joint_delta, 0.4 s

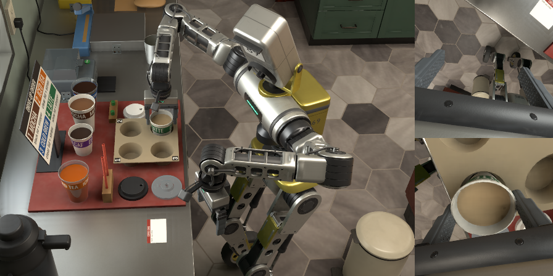R joints 114 65 -111 131 97 -84 -7, 332 -237 95, 2 0 -100, 94 -34 2, 82. L joints -22 129 35 102 126 -89 31, 394 314 251, 0 0 -100, 0 -100 0, 110. Torso joints 435. Base. Camera 813 1167 1461, -30 -65 -70, -92 40 3

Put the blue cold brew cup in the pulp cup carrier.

R498500498501497502501518 L500500500500500499500500 B500500500
